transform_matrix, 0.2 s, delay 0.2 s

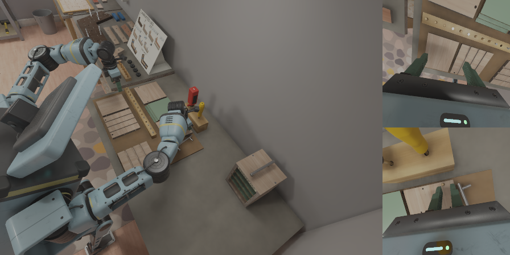R 741 -104 69, 40 -6 -91, -16 -99 0, 20. L 546 304 173, 3 -2 -100, -9 -100 2, 86. Base. Camera 243 -559 944, 46 40 -79, 75 -65 11
right matrix: 0.903 -0.159 0.400 0.741 -0.146 -0.987 -0.063 -0.104 0.405 -0.002 -0.914 0.069; gripper: 0.020
left matrix: 0.996 -0.089 0.030 0.546 -0.088 -0.996 -0.022 0.304 0.032 0.019 -0.999 0.173; gripper: 0.086
base: 0.000 0.000 0.000

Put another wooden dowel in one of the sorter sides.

right matrix: 0.903 -0.158 0.399 0.670 -0.145 -0.987 -0.061 -0.142 0.404 -0.002 -0.915 0.110
left matrix: 0.874 -0.457 0.165 0.567 -0.439 -0.888 -0.137 0.228 0.209 0.048 -0.977 0.139; gripper: 0.024
